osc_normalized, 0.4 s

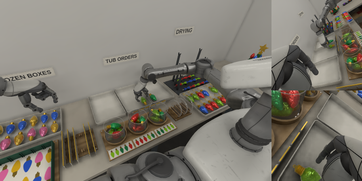R 636 -56 48, -3 -34 -94, 9 94 -34, 37, tips 13 14 134, 17 88 135, 7 47 80, -11 43 71. L 522 480 313, 6 -16 -99, -36 92 -17, 28, tips 14 -21 134, 17 -81 136, 7 -47 80, -11 -44 71. Base. Camera 31 328 685, 69 -37 -62, -46 -89 2

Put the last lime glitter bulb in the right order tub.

[-0.002, 0.001, -0.117, -0.003, 0.008, -0.002, 0.27, 0.000, 0.000, 0.000, 0.000, 0.000, 0.000, 0.000, 0.000, 0.000, 0.000, 0.000, 0.000, -0.002, -0.001, 0.001, 0.000, 0.000, 0.000, 0.47, 0.000, 0.000, 0.000, 0.000, 0.000, 0.000, 0.000, 0.000, 0.000, 0.000, 0.000, 0.000, 0.000, 0.000, 0.000]
